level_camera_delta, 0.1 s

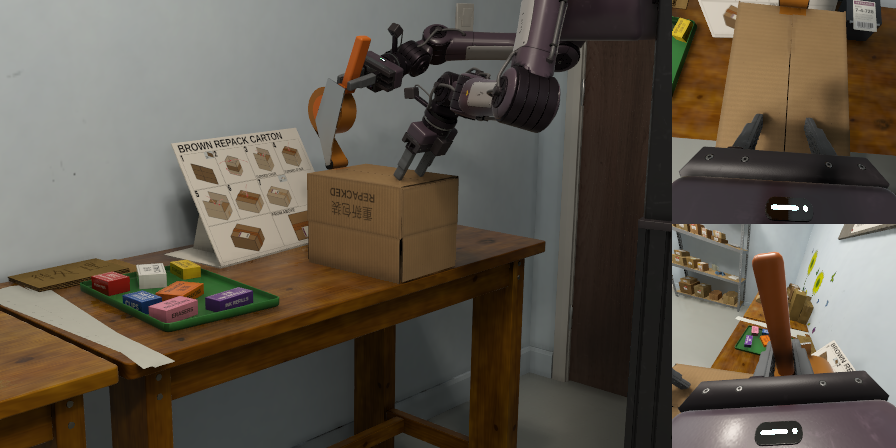R 25 119 2050, -74 22 -63, -67 -36 65, 22. L 158 301 1932, -39 84 38, 70 0 72, 60. Base. Camera 520, 0 21 98, 100 0 0

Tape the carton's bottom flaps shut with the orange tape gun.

R519506482500500500478 L500508499499500499501 B500500500
